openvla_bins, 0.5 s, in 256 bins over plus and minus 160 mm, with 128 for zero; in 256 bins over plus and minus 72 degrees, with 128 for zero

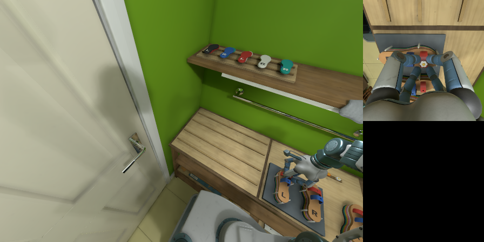R 546 268 604, 0 64 77, 98 -15 12, 26, tips 0 -23 157, 23 0 158, 0 22 158, -22 0 157. Base. Camera 1496, 0 -64 -77

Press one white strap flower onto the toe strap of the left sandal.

128 123 121 128 127 127 15 128 134 128 121 128 128 128 120 128 135 128 128 128 128 128
